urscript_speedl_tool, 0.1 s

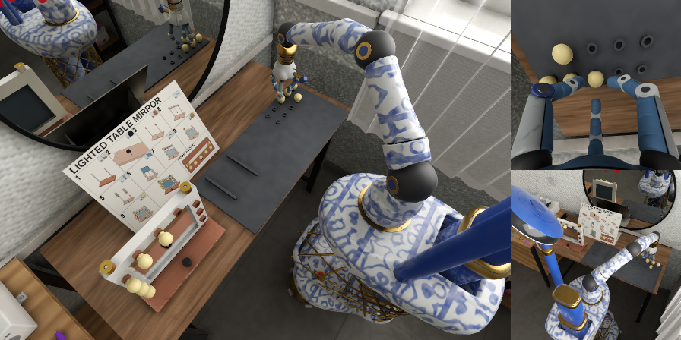R 111 828 861, 0 100 0, -96 0 -28, 40, tips 0 -28 146, 24 14 146, -24 14 147. Base. Camera 905, 0 86 51, 100 0 0

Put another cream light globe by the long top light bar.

speedl(in_tool([0.002, 0.001, 0.102, 0.00, 0.00, 0.00]), a=5)
rq_move(184)
set_thumb([0.000, 0.000, 0.000])
set_index([0.000, 0.000, 0.000])
set_middle([0.000, 0.000, 0.000])
set_base([0.000, 0.000, 0.00])
